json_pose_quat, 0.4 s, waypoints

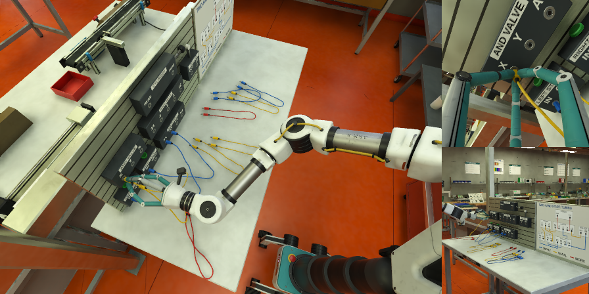R 823 -17 216, 99 -4 -14, -14 1 -99, 7, tips 0 -8 197, 8 6 198, -9 7 197. Base. Camera 471 135 899, 14 -47 -87, -95 -32 2
{"arm": {"position": [0.823, -0.017, 0.216], "rotation": [0.454, -0.522, 0.546, -0.472], "gripper": 0.007, "thumb": [0.000, -0.008, 0.197], "index": [0.008, 0.006, 0.198], "middle": [-0.009, 0.007, 0.197]}, "base": [0.000, 0.000, 0.000]}

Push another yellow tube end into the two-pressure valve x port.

{"arm": {"position": [0.843, -0.017, 0.216], "gripper": 0.023, "thumb": [0.000, 0.013, 0.189], "index": [-0.019, -0.011, 0.183], "middle": [0.017, -0.010, 0.184]}}
